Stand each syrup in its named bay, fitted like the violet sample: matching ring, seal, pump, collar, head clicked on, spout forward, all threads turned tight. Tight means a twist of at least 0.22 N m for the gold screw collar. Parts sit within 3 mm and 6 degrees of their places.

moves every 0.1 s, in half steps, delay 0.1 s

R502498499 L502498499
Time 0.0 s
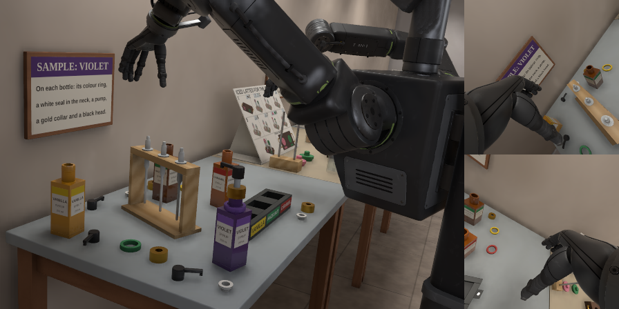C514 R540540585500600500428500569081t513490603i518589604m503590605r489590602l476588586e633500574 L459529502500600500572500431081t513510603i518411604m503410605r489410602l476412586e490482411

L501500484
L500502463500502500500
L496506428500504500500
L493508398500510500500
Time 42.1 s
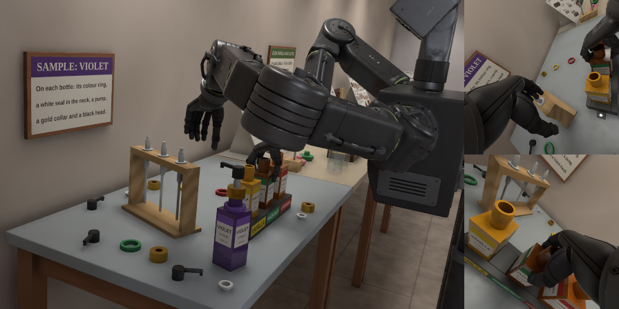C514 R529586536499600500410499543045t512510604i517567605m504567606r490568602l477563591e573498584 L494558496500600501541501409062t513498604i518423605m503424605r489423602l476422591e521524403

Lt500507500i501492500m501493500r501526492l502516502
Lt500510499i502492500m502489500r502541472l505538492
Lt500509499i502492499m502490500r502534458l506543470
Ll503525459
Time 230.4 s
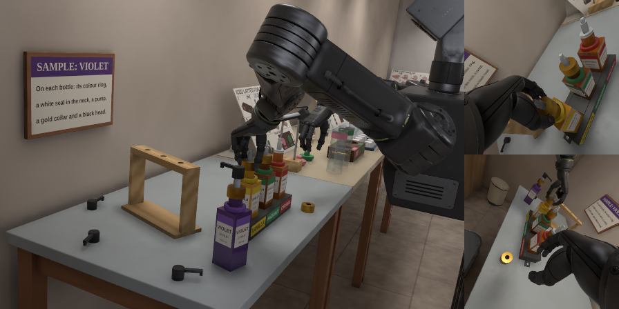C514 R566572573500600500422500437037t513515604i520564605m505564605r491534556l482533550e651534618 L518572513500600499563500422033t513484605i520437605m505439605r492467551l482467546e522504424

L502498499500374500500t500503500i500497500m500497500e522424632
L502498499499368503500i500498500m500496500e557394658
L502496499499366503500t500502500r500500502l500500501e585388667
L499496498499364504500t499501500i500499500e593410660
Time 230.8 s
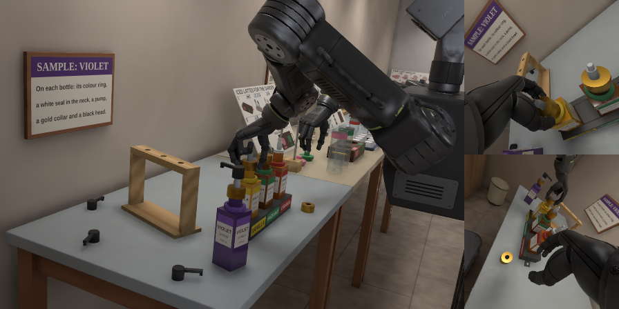C514 R565572573500600500423500437037t513515604i520564605m505564605r491534556l482533550e651534618 L518573513502600500598498478039t513487605i520435605m505436605r492467551l482467546e524493443

L499494498499364504500t499495500i500503500m500504500r499499504l500500504e577450638
L499496496499364503500i500505500m500505500e562478620
L501498497498374501500t500499500m500505500e543496597
L502498499498412501500i500505500m500504500r500500501
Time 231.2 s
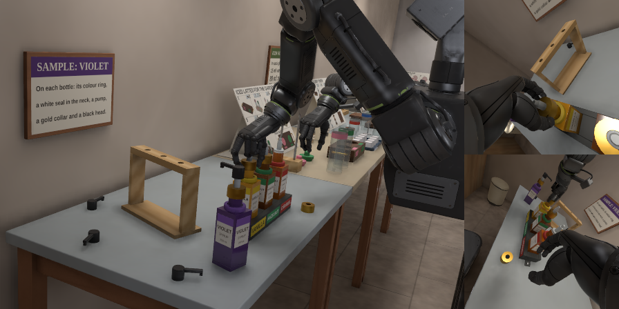C514 R566572573500600500422500437037t513515604i520564605m505564605r491534556l482533550e651534618 L518573513500600500585499553035t512485605i520437605m505437605r492466555l482467550e537482466

Lt501494499i499501500m500502499
L502498499500482500500t502486497i499504499m500504498r500500498l500500498
Lt502480495i499507498m500507497l501500498
Lt503482496i499508498r500500497
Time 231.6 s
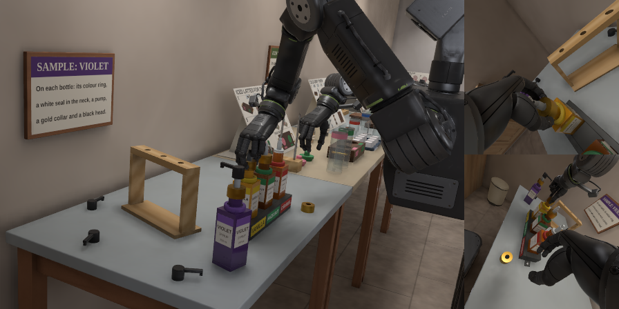C514 R566572573500600500423500437037t513515604i520564605m505564605r491534556l482533550e650534618 L518572514500600500559500581031t511484604i520439605m505440605r492466555l482467550e540482474

Lt503482496i499509498m500509497l501500498
L501498496501526502500r500500498
L501498496501568502500r500500498l500500498
L501498496500604500500t502482496m500508498r500500498l500500498
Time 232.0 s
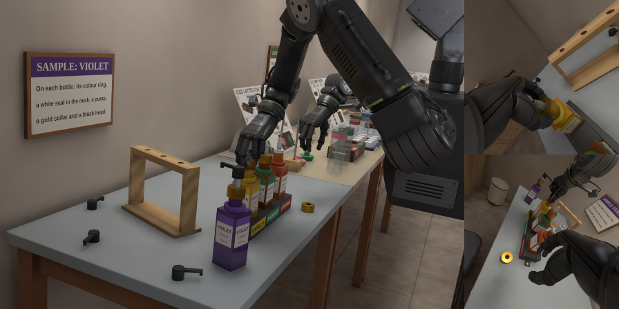C514 R566572573500600500423500437037t513515604i520564605m505564605r491534556l482533550e651534618 L518572514500600500561500579030t512482604i520440605m505441605r492466552l483467547e540482474

L501500496500624500500e473494414
L501500497500630500500t500482496r500500498l500500498
L502500499500634500500e439534371
L504500499502634499500e418572347
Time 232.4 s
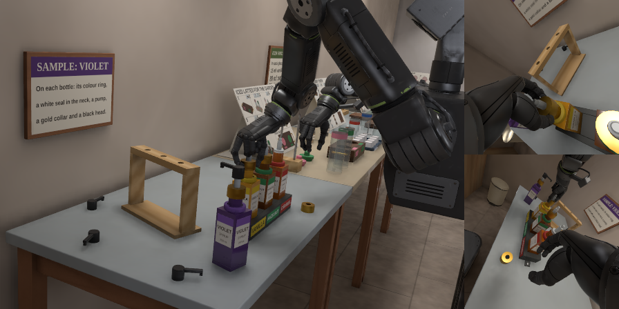C514 R566572573499600500423500437037t513515604i520564605m505564605r491534556l482533550e651534618 L518573513500600500596500527030t513483604i520440605m505441605r492466550l482467545e537480461

L504500499502634499500t499482496r500499498l500499499e407612329
L501500497503634501500e426626333
L501500496503632501500t499483496e454616353
L499498496503606503500t500492498i500504499m500504499r500500501
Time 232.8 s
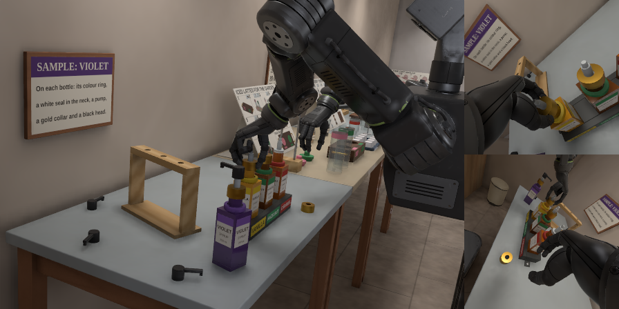C514 R565572573500600500422500437037t513515604i520564605m505564605r491534556l482533550e651534618 L518573514501600499588498452029t513482604i520440605m505441605r492466548l482466544e524494436

Lt501500500i500499500m500501500l500501501
L501498497503502501500t501501500m500499500
L501500497501442497500t500502500i500499500m500498500
L501500497501400497500t500502500i500498500m500498500e497464582
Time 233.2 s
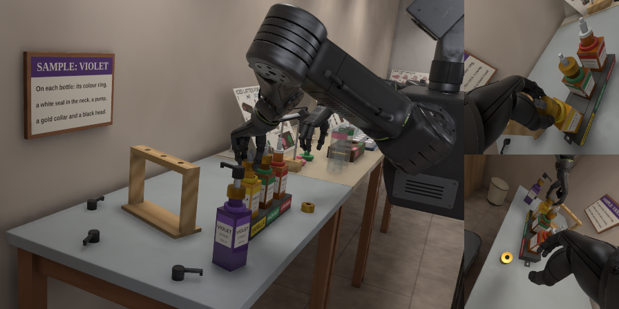C514 R566572573500600500422500437037t513515604i520564605m505564605r491534556l482533550e651534618 L518573513499600500560500420032t514484605i520438605m505440605r492466549l482467544e522504424

L502498499500378500500t500503500i500497500m500497500e508442618
L503498501501370502500t500504500i500495500m500495500r500500502l501500501e538408648
L502498499499366503500t500503500i500497500l501500503e574388665
L499496498499364503500r500499504l501501503e591398665
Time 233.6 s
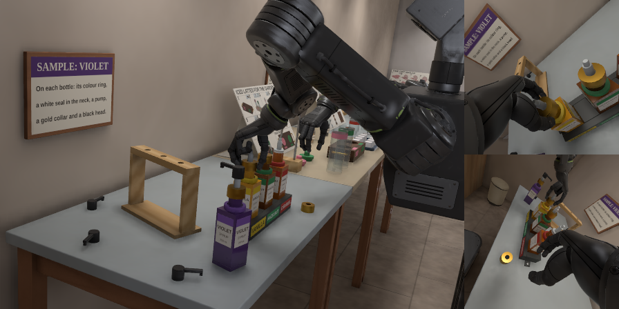C514 R566572573500600500423500437037t513515604i520564605m505564605r491534556l482533550e651534618 L518573513502600500595498469039t513487605i520435605m505436605r492466549l482467545e523496439

L499496496498362505500t500498500i500501500m500501500r500501504l500500504e587430649
L499494498499364504500t499494500i500505500m500505500r500501504l500500503e565468628
L501496497499364503500m500505500e552488611
L501498497499392503500t499500500i500505500m500505500
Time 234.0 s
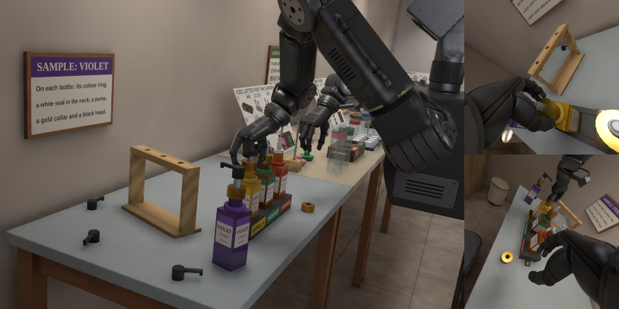C514 R566572573500600500423500437037t513515604i520564605m505564605r491534556l482533550e651534618 L518573513501600500590499544039t513487605i520435605m505436605r492466554l482467549e535483464

L502498499t501502500i500505500m500504500
L502498499500494500500t501497500i499501500m500501500
L501498497500546500500t502488498i499503499m500503498r500499498l500500499e507488483
L501500497500584500500t502481496i499505498m500506497r500500497l500500498e496486455
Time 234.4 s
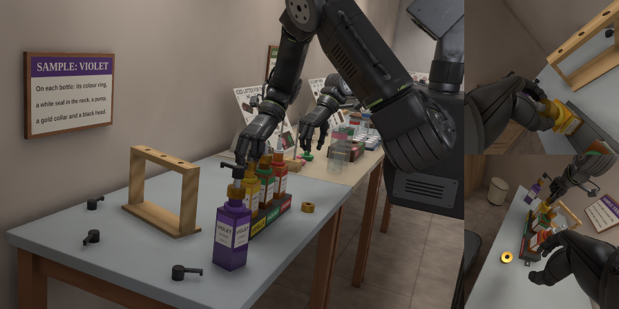C514 R566572573500600500423500437037t513515604i520564605m505564605r491534556l482533550e650534618 L518573514500600500562500578034t512486605i520440605m505440606r492467555l482467550e539482473

L501500497500602500500t501482496i499506499m500508497l501500498
L501500497500610500500t500482496i499508499m499510497r500500498l501500498e473500418
L501498497500612500500t499484497
L503498497500590500500t499492499i500503499m500504499e463516415
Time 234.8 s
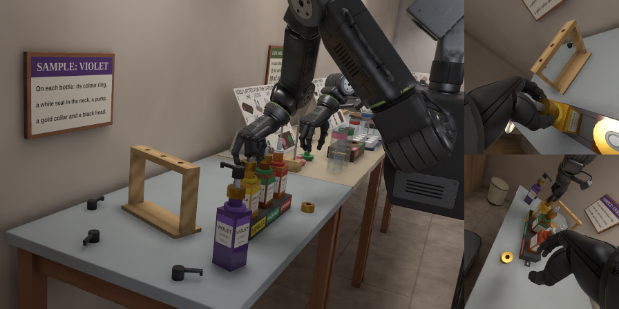C514 R566572573499600500422500437037t513515604i520564605m505564605r491534556l482533550e651534618 L518573514500600500593500537030t514483604i519441605m505440605r492466552l483467548e538480464

Lt500499500i500499500m501499500r500500501l500500501
L503500497502502499500t500501500i500498500m501498500
L501500497502452499500t500501500i500498500m500498500
L501500497500416500500t499502500i500498500m500498500
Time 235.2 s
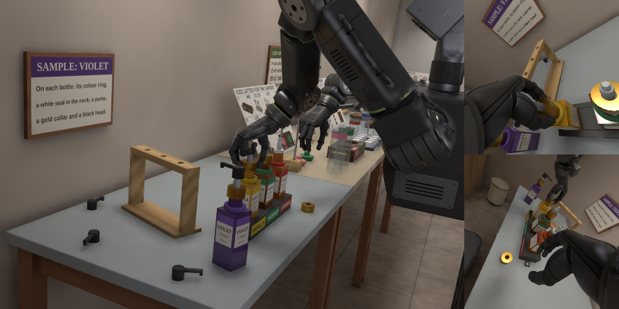C514 R566572573500600500422500437037t513515604i520564605m505564605r491534556l482533550e651534618 L518573513500600500600500502033t515484605i520439605m505439605r492466553l483467548e534482454

L501500497500396500500t498500500i500499500m500499500r500500502l500500502e512506581
L501498497498390501500t499497499r500500503e527500588
L501498497498388501500t500489498i500504499m500504499r499500501l500500501e543494591
L502498499499410503500t501483497i500507499m500507498r499500498l500500498e543492574
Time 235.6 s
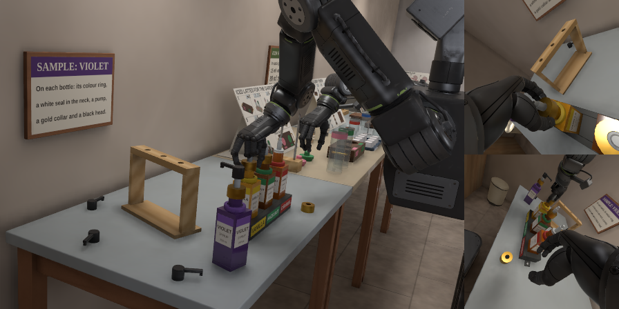C514 R566572573500600500422500437037t513515604i520564605m505564605r491534556l482533550e651534618 L518573513501600500586499552036t512486605i520438605m505437605r492466555l482467549e536483466

L502498499501444502500t502481496i499508499m500508498
Lt503484497i499509499r500500498
Lt504484497i499512498m500506499r500500498l501499498
Lt504484496r500500498
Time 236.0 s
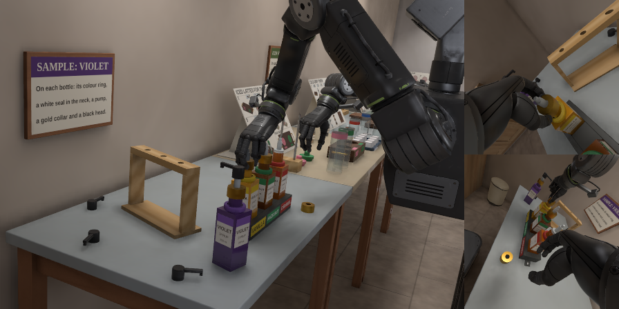C514 R566572573500600500422500437037t513515604i520564605m505564605r491534556l482533550e650534618 L518573514500600500559500581027t511480604i520438605m505442604r491467553l482467548e541482475

Lt505483496r500500498l501500498
L499500498500506500500t505478494i498513497m499507498r500500498l500500498
L499500498500524500500t506470489i497517495m499511496r500500498
L499500498500544500500t507469488i497518495r500499498l500500498
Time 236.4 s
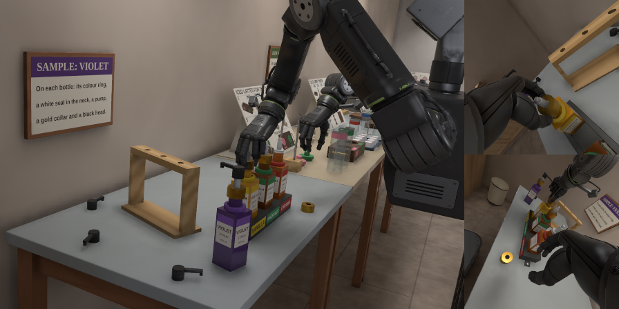C514 R566572573500600500423500437037t513515604i520564605m505564605r491534556l482533550e651534618 L518573513500600500559500581027t511481604i521440605m505444604r492467550l482467545e541482475

L501500497500558500500t507468487i497520494m500512495l500499499e506486476
L501500497500564500500r500499499l500499499
L501500497500566500500t504469488r500499499e484496455
L500500500500566500500e470506445
